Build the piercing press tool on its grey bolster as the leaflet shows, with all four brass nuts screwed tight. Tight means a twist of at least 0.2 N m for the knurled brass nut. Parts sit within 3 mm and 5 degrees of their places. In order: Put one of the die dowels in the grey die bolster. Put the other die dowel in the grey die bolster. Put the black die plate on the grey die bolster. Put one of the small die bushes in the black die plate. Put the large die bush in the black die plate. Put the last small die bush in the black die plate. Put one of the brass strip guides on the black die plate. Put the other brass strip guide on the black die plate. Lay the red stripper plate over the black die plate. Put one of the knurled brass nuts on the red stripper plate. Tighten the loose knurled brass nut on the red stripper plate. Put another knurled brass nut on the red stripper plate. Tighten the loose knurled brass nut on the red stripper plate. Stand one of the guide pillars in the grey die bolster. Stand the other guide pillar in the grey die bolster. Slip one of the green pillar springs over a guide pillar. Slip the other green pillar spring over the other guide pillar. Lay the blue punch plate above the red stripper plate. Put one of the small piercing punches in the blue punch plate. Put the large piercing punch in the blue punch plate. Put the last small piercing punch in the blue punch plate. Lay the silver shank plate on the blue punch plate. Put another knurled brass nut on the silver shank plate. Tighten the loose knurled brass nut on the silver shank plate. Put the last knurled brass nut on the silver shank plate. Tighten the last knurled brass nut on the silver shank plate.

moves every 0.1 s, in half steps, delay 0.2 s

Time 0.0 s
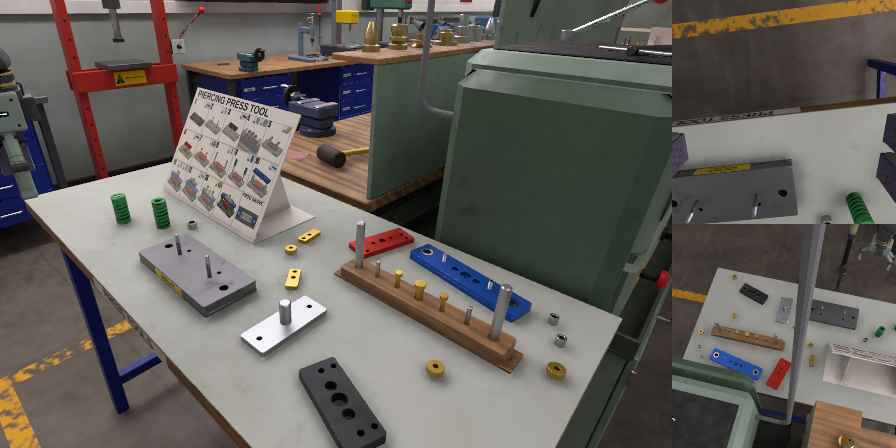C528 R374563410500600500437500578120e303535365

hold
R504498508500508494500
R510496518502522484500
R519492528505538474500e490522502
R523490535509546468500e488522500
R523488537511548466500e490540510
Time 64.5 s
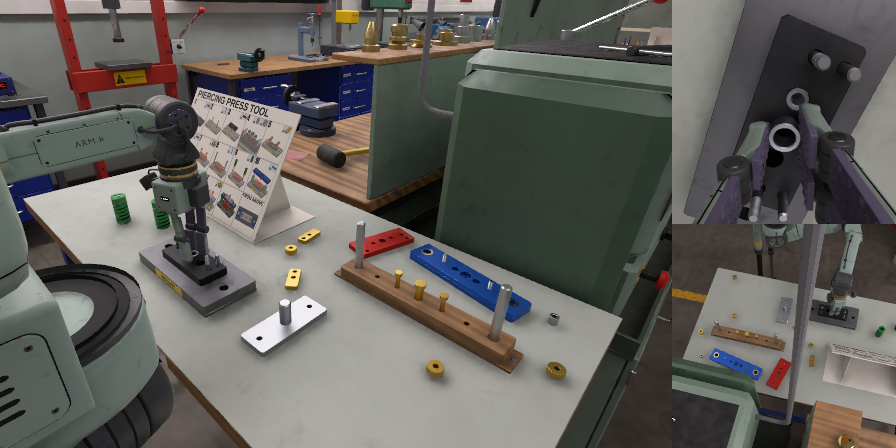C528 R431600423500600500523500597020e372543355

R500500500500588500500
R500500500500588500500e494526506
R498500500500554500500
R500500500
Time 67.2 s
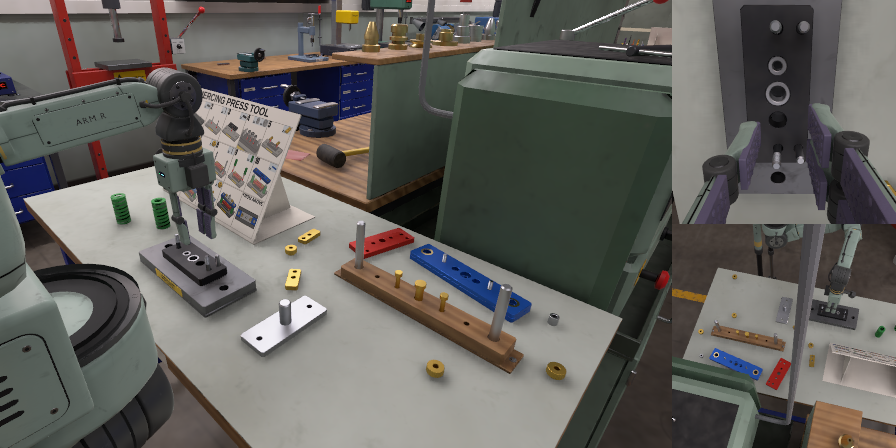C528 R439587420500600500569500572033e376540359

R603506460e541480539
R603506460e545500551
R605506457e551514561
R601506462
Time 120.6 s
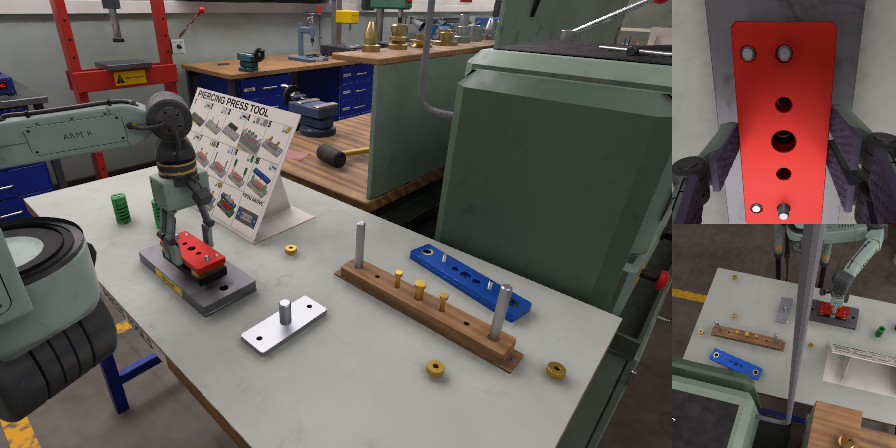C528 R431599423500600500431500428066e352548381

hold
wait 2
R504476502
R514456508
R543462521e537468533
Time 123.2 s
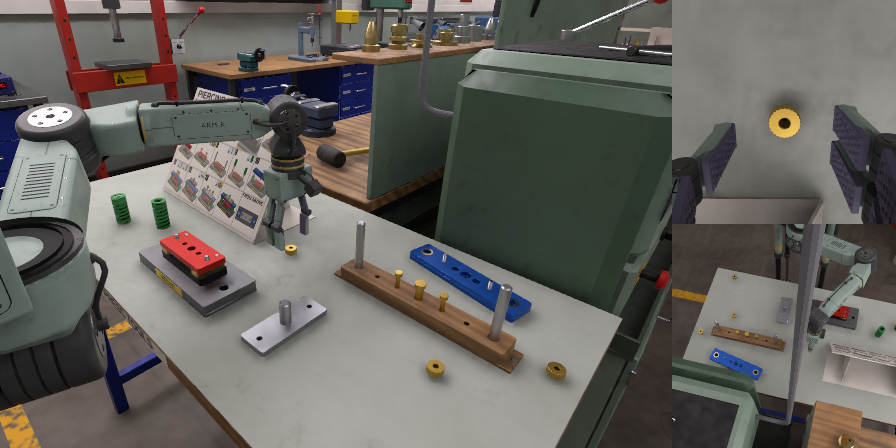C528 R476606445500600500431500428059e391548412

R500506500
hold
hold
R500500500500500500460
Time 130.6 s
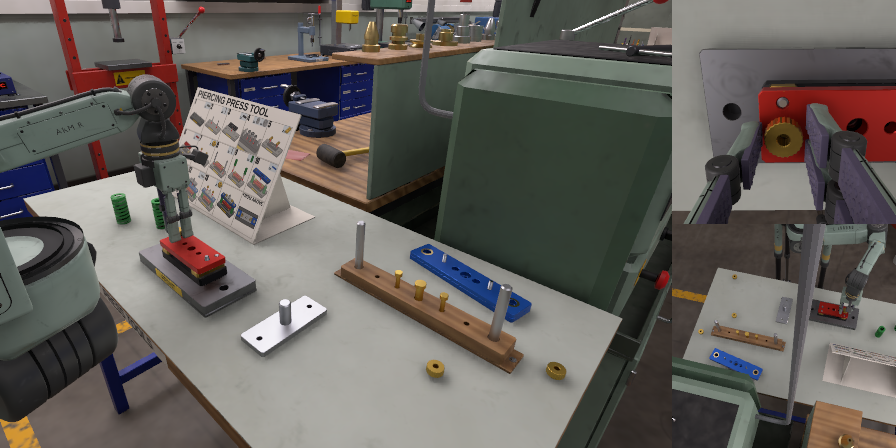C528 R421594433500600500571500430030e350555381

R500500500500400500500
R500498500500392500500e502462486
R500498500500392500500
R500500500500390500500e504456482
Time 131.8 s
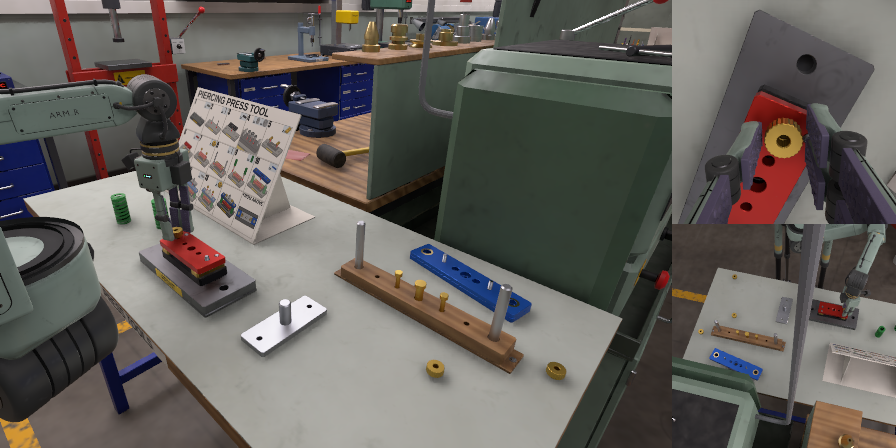C528 R421594433500600500514500599030e352538375

R500500500500392500500e498506502
R500500500500390500500
R500500500500392500500e500506504
R500500500500390500500
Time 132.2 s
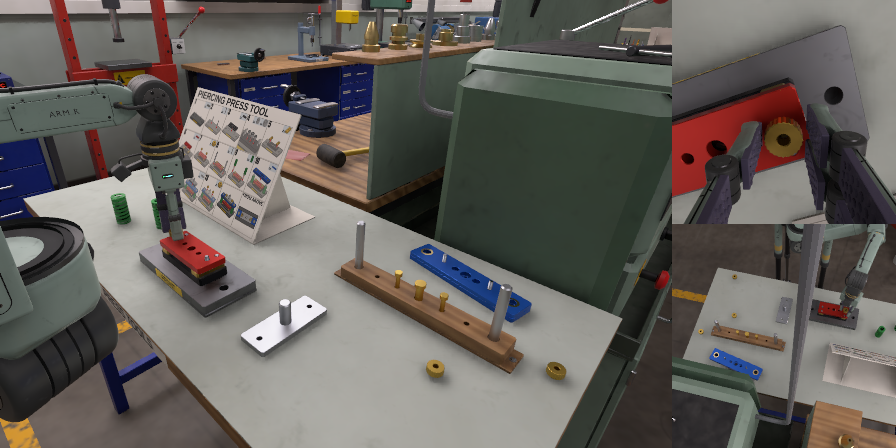C528 R421594433500600500437500578030e351539375

R500500500500392500500e500504502
R500500500500392500500
R500500502500390500500e498506502
R500498500500392500500
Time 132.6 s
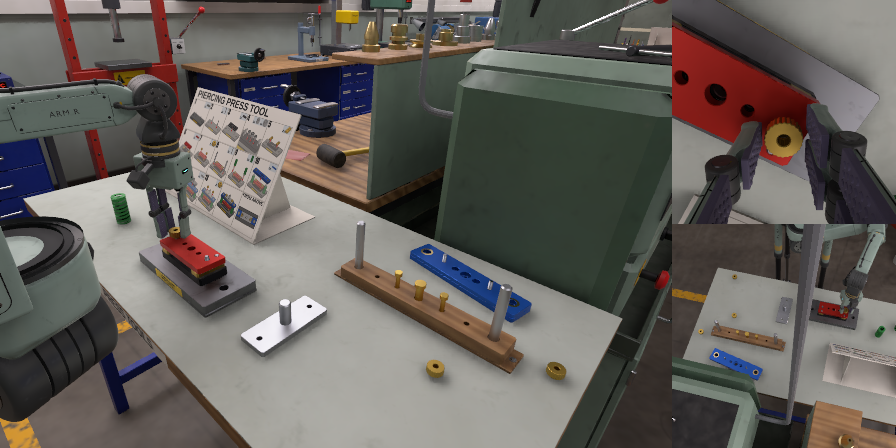C528 R421594433500600500400500506030e352539375

R500500500500390500500e498508502
R500500500500390500500
R500500500500390500500e498506502
R500500500500392500500
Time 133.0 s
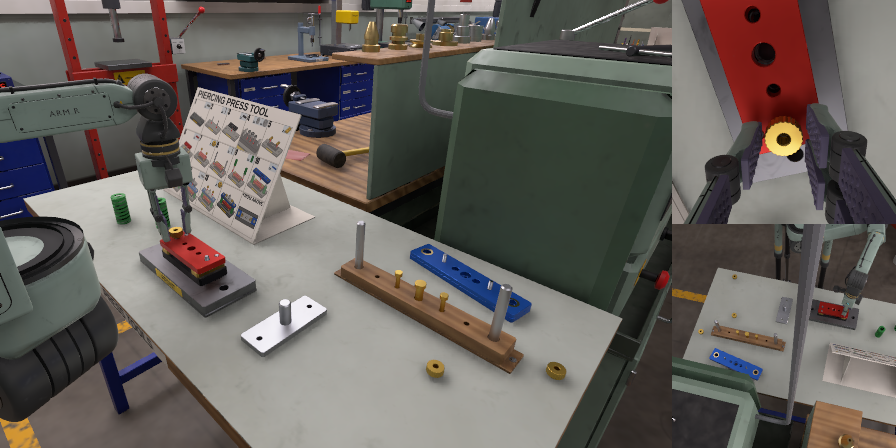C528 R421594433500600500428500431030e352539375

R500500500500392500500e504484494
R500500500500390500500e500498498
R500500500500414500500
R500500500500462500500
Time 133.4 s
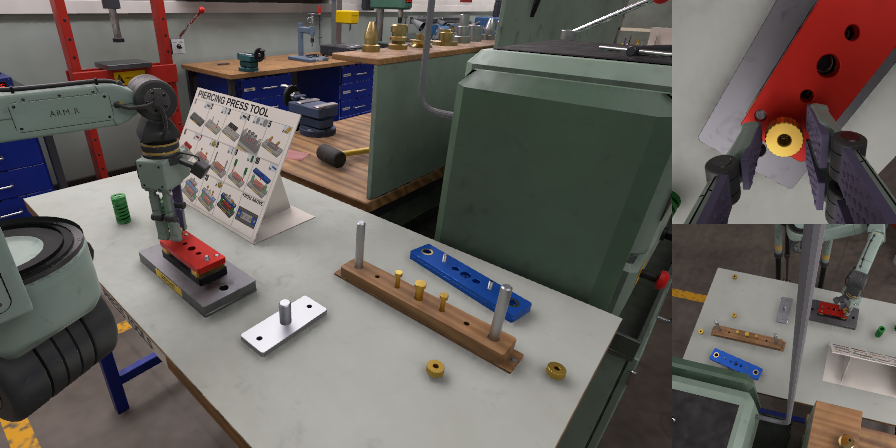C528 R421593433500600500503500400030e352538375

hold
R500500500500500500500
R500500500
R500500500500500500470
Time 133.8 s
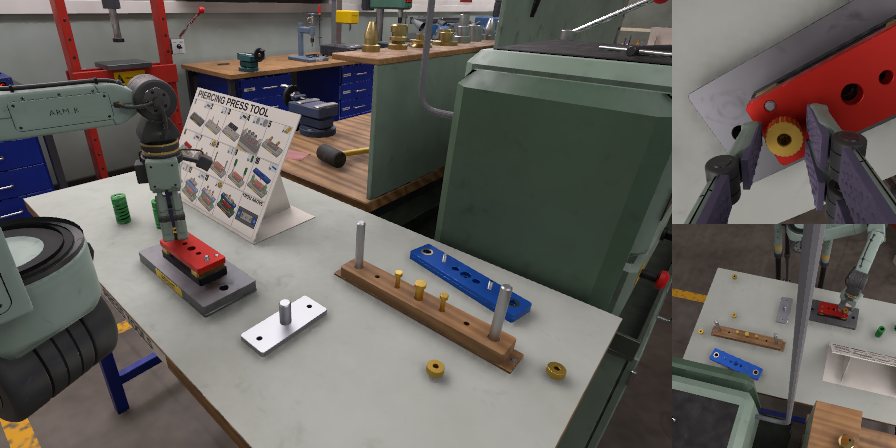C528 R421593433500600500530500405030e352537375

hold
hold
hold
hold
hold
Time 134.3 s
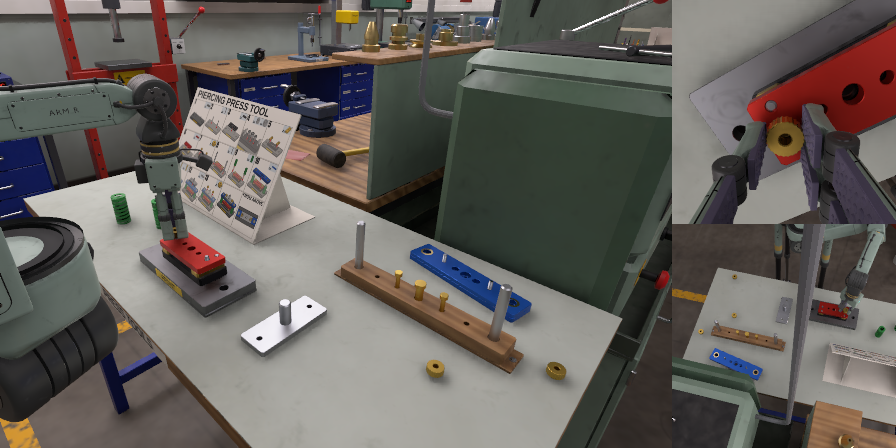C528 R421593433500600500530500405024e352537375

R500500498500524500500
R500500498500568500500
R500500498500600500500
R500500498500610500500e494542516
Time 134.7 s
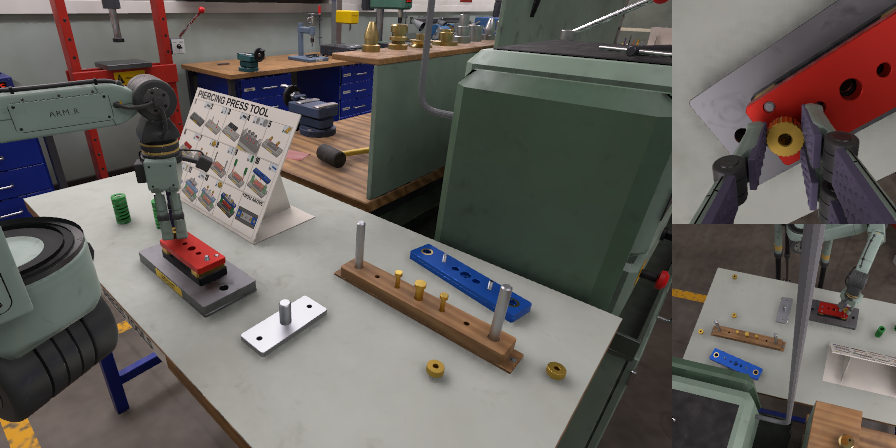C528 R421593433500600500508500400023e351541376

R500500498500610500500
R500500498500610500500e498534514
R500500498500610500500e500506502
R500500498500612500500e498506500
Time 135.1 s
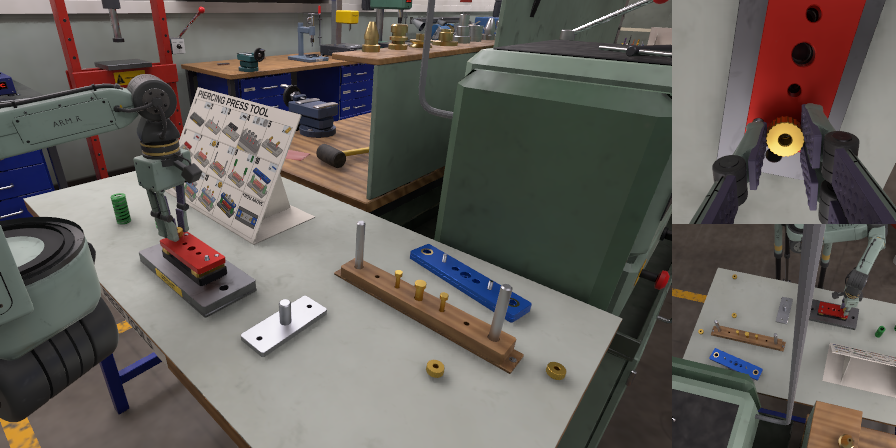C528 R421593433500600500432500427023e350549379

R500500498500610500500e500496498
R498500500500610500500e500496498
R498500500500610500500e500500500
R498500500500608500500e500502500
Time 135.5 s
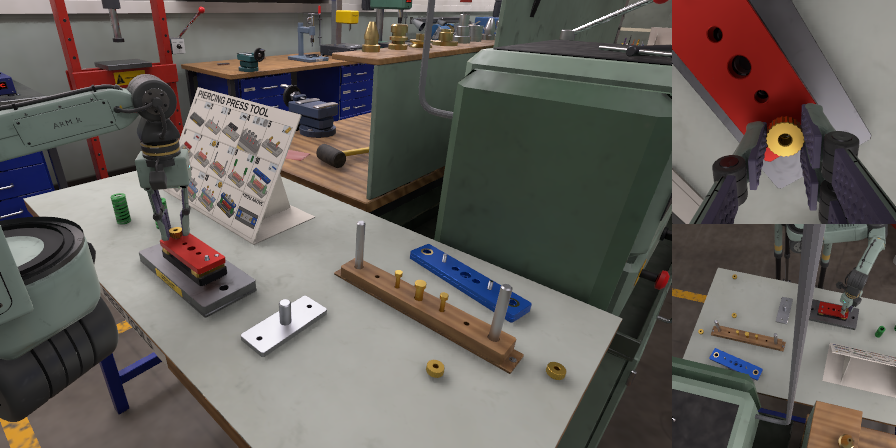C528 R421594433500600500400500501023e350549379

R498500500500608500500e500506502
R498500500500610500500e502496500
R498500500500608500500e502500502
R500500500500608500500e500496498
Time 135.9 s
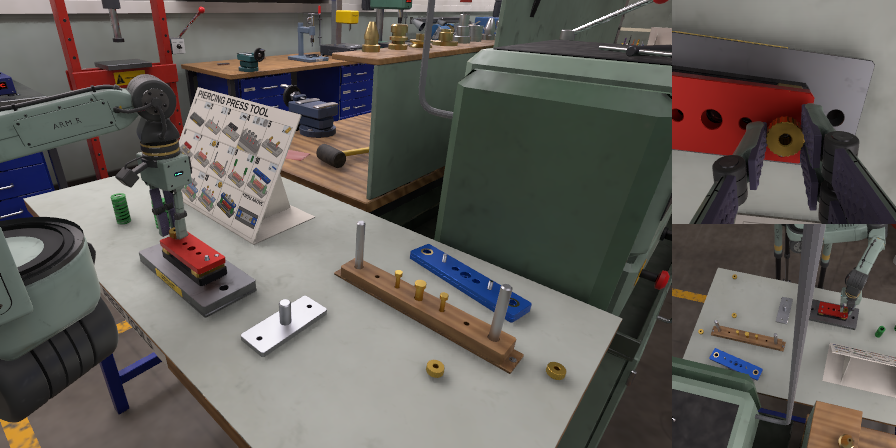C528 R421594433500600500433500574023e350549379

R500500502500610500500e500500500
R500500502500608500500e500502502
R500500502500610500500e500498500
R500500502500610500500e500508504
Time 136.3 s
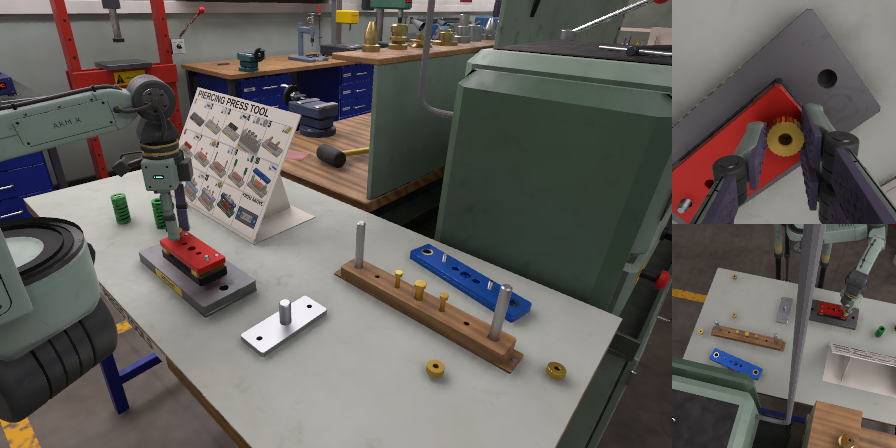C528 R421594433500600500509500600023e350549379

R500500502500610500500e500498500
R500500502500608500500e500500500
R500500502500612500500e500494498
R502500502500608500500e500500500
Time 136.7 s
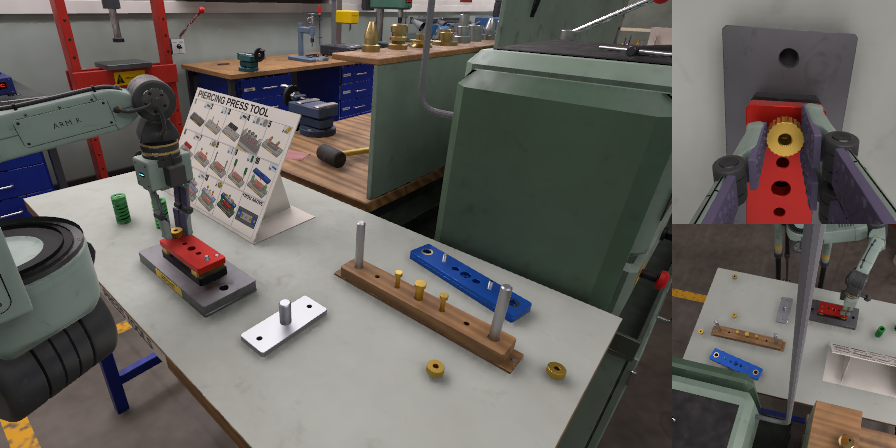C528 R421594433500600500580500560023e350549379

R502500500502610500500e500500500
R502500500500610500500e500498500
R502500500500612500500e500508504
R502500500500608500500e498528510
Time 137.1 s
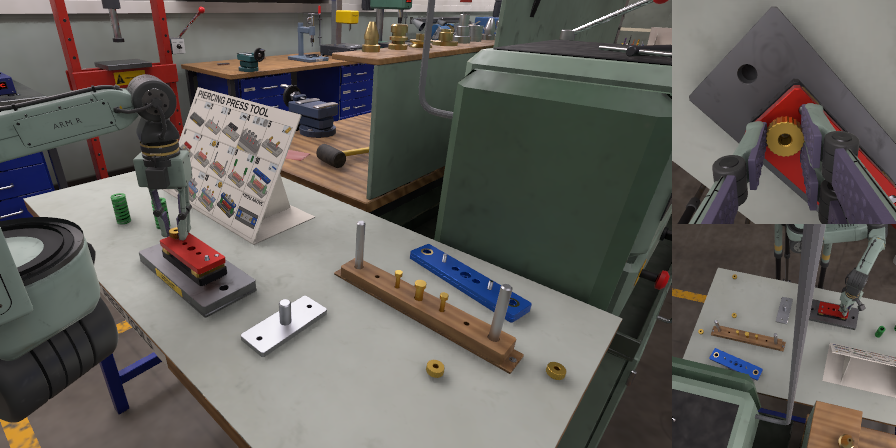C528 R421594433500600500598500482023e350549379

R502500500500586500500
R502500500500540500500
hold
hold
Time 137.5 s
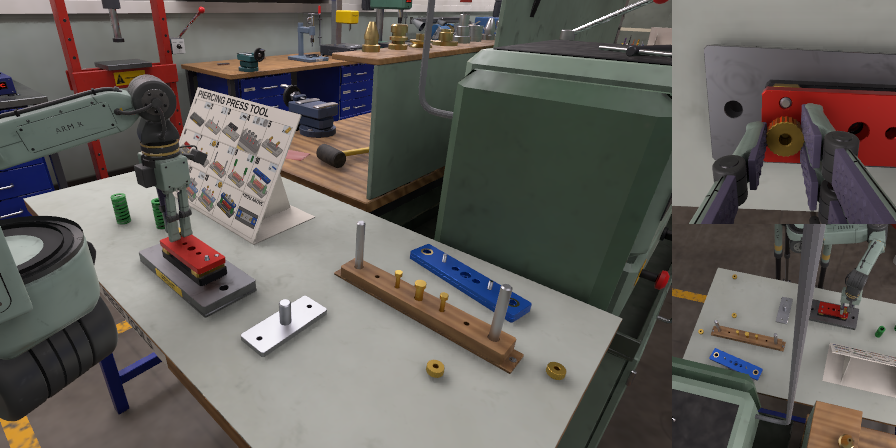C528 R421594433500600500572501430023e350554381

R502500500500500498510
R502500500500500498507
hold
hold
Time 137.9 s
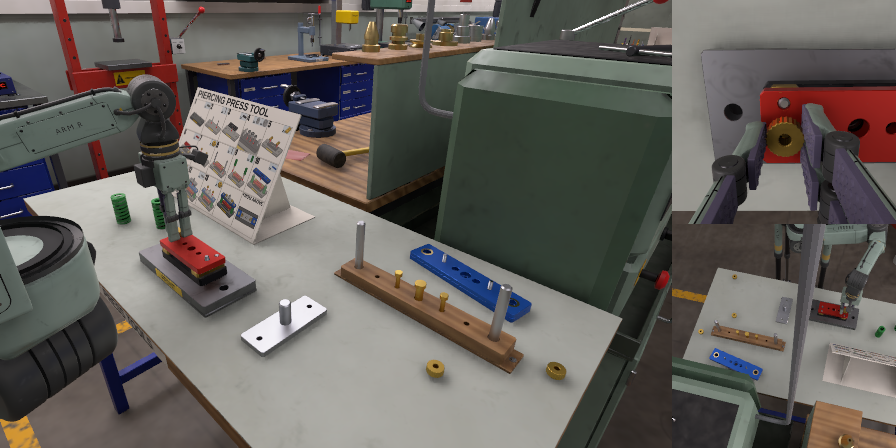C528 R421594433500600500571500430029e350555381

R500500500500492502500
R500500500500454502500e500478492
R500500498500412500500e502462486
R498498498500394498500
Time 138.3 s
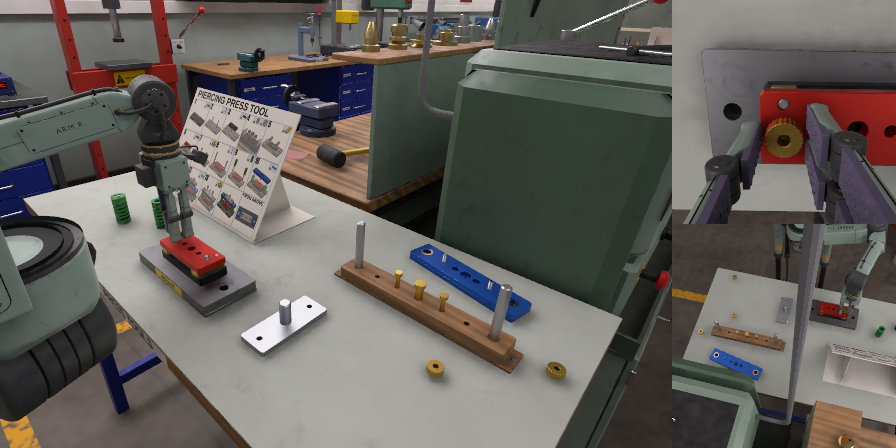C528 R421594433500600500581500441031e350552381

R498500500500392500500e502462484
R500500502500390500500
R500498500500392500500e506458484
R500500500500394498500
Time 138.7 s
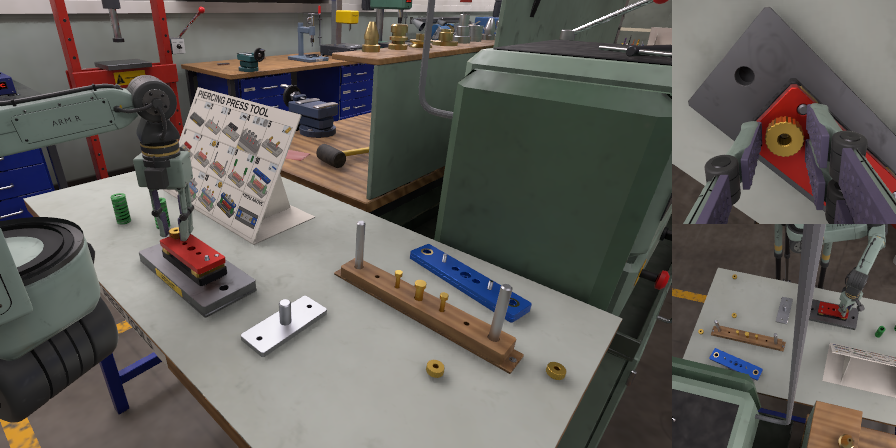C528 R421594433500600500598500519031e351544377

R500500500500390500500e502488496
R500500500500388500500
R500500500500390500500e500500500
R500500500500392500500
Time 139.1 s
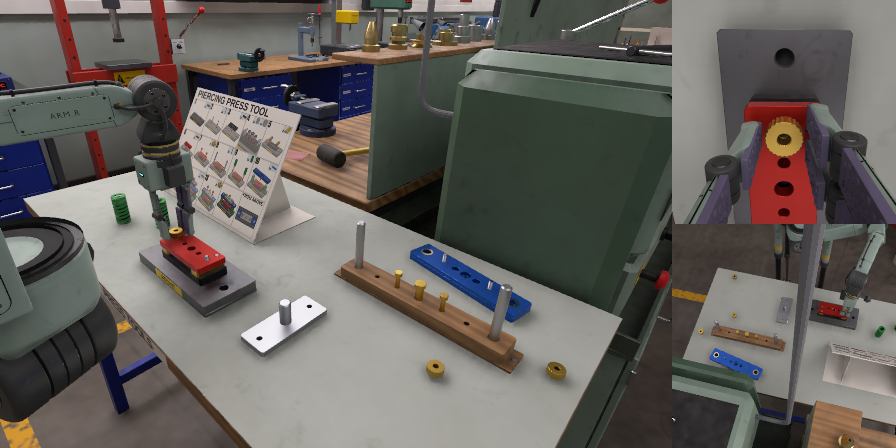C528 R421594433500600500552500585031e351539376

R500500500500392500500e498504500
R500500500500392500500
R500500500500392500500e498506502
R500500500500390500500
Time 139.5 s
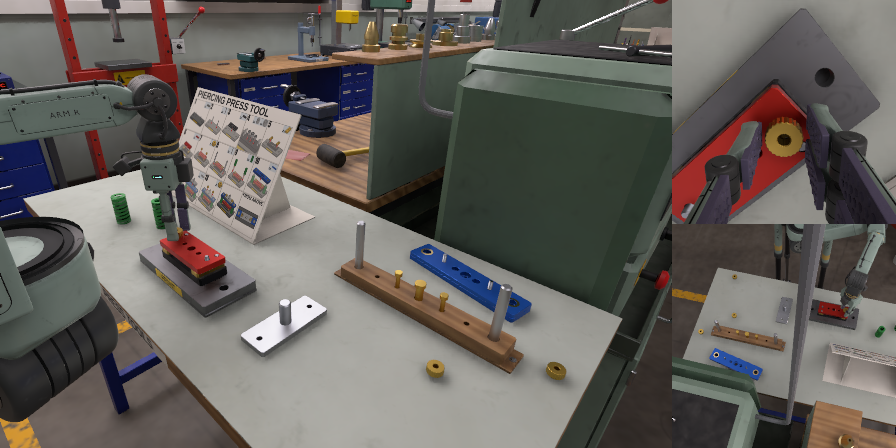C528 R421594433500600500474500597031e352539375

R500500500500390500500e498506502
R500500500500390500500
R500500500500392500500e500506502
R500500500500392500500
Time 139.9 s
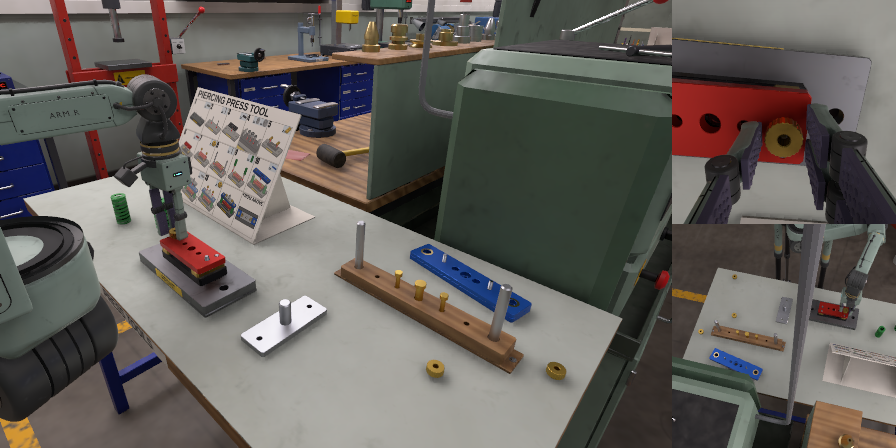C528 R421594433500600500411500545031e351539375

R500500502500390500500e498506502
R500500500500392500500
R500500500500390500500e498506502
R500500500500388500500
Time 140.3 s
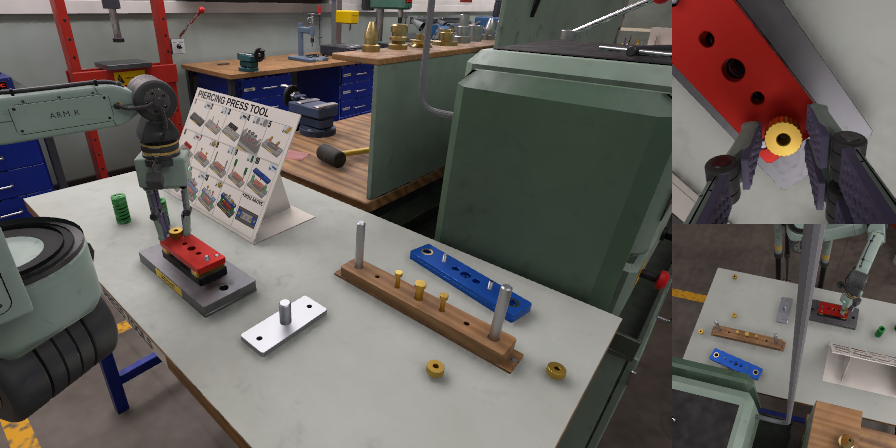C528 R421594433500600500406500466031e351539375

R500500500500392500500e498508502
R500500500500394500500
R500500500500392500500e500498498
R500500500500390500500e500496498
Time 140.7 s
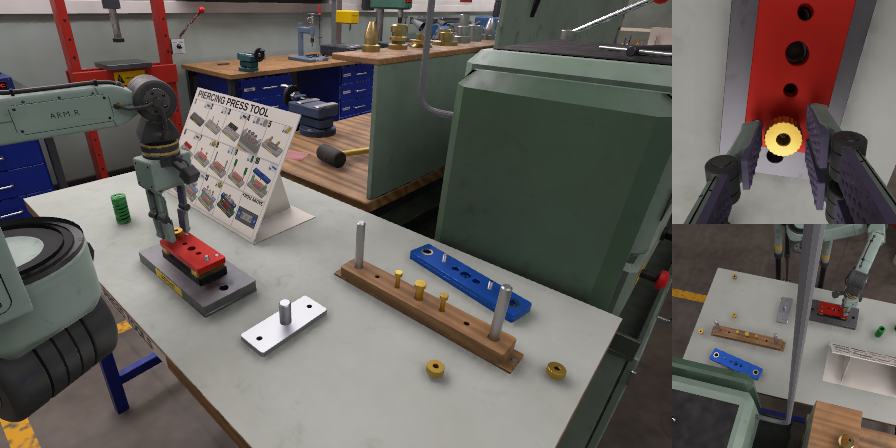C528 R421594433500600500462500408031e351539376

R500500500500398500500
R500500500500438500500
hold
R500500500500498500500
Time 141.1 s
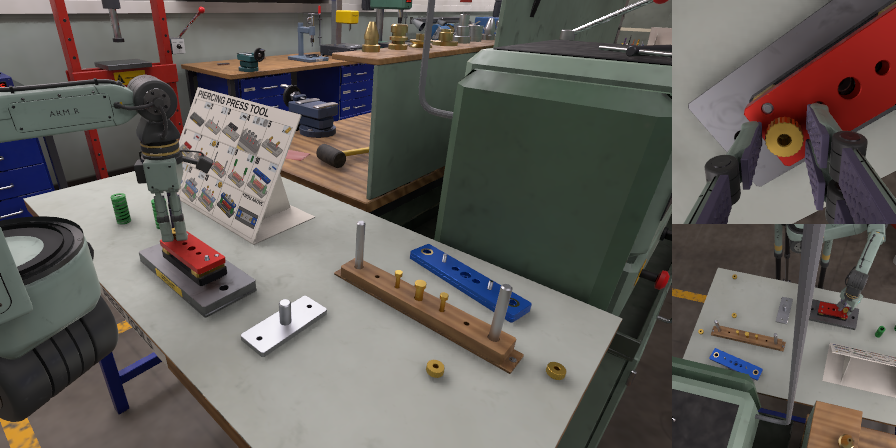C528 R421594433500600500529500404031e352537375

R500500500
R500500500500500500469
hold
hold
hold
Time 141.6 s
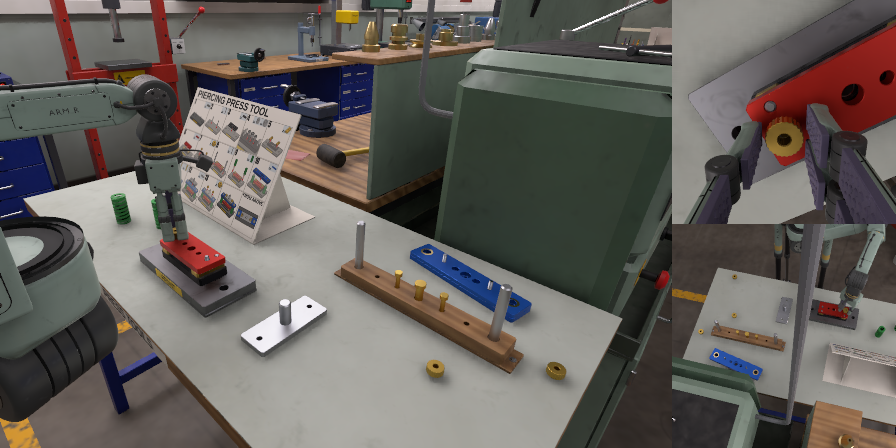C528 R421594433500600500530500405027e352537375

hold
hold
R502500500500508500500
R502500500500546500500
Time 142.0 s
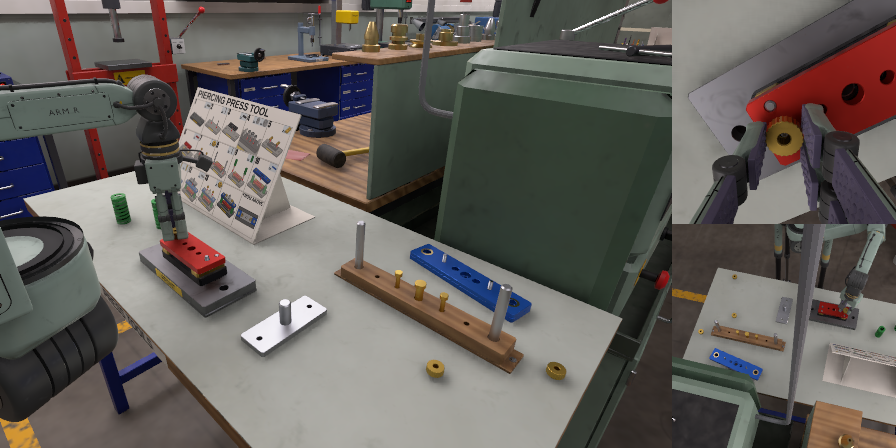C528 R421594433500600500530500405024e352537375

R502500500500586500500e492534512
R500500500500606500500
R500500500500612500500e494542516
R500500500500610500500
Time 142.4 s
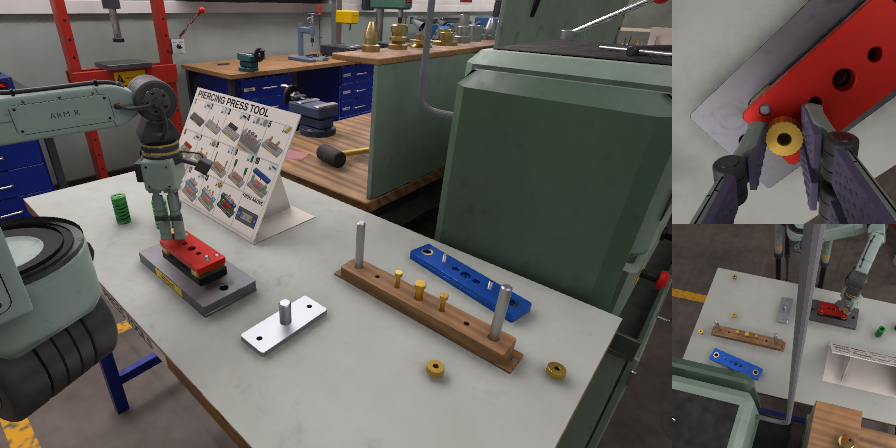C528 R421594433500600500487500401023e351543377

R500500500500610500500e496538514
R500500500500608500500e500506502
R500500500500608500500e500500500
R500500500500610500500e502496500
